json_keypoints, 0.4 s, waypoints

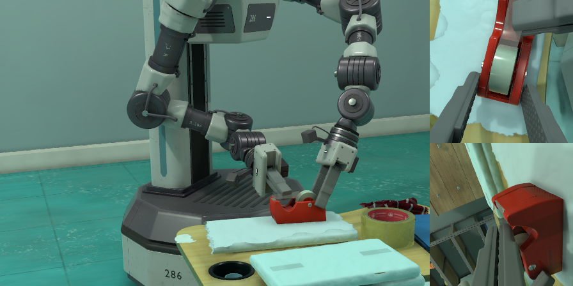R 306 -298 345, 69 -66 -30, -17 26 -95, 1. L 353 -258 322, -27 -39 -88, -55 81 -20, 47. Camera 750 -1518 737, -44 87 -21, 90 44 -3
{"right": {"points": [223.2, -218.8, 381.0, 308.0, -300.2, 354.5, 304.5, -294.9, 334.9]}, "left": {"points": [385.2, -211.0, 427.2, 334.8, -231.2, 315.1, 371.6, -285.5, 328.3]}}

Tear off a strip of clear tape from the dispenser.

{"right": {"points": [223.0, -218.8, 380.5, 307.8, -300.0, 353.9, 304.3, -294.8, 334.4]}, "left": {"points": [384.1, -210.7, 424.4, 338.0, -237.3, 314.0, 365.7, -278.3, 323.8]}}
